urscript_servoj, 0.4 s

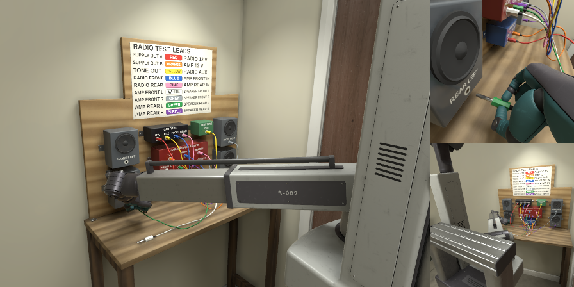R joints -40 82 257 -47 -81 136, 738 384 905, 49 9 -87, 20 -98 0, 0, tips 17 36 105, 19 57 102, 7 33 70, -8 29 64, -17 31 56. Torso joints 679. Base. Camera -273 644 1419, 83 -50 -24, -51 -86 2
servoj([-0.7014, 1.4248, 0.257, -0.8169, -1.4135, 2.3813])
rq_move(255)
set_thumb([0.017, 0.036, 0.105])
set_index([0.019, 0.057, 0.102])
set_middle([0.007, 0.033, 0.070])
set_ring([-0.008, 0.029, 0.064])
set_little([-0.017, 0.031, 0.056])
set_torso([0.679])
set_base([0.000, 0.000, 0.0000])

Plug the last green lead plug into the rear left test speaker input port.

servoj([-0.6956, 1.4283, 0.263, -0.8182, -1.4051, 2.3682])
set_thumb([0.019, 0.050, 0.096])
set_index([0.022, 0.046, 0.095])
set_middle([0.007, 0.032, 0.070])
set_ring([-0.008, 0.029, 0.063])
set_little([-0.016, 0.031, 0.057])
set_base([0.000, 0.000, -0.0001])
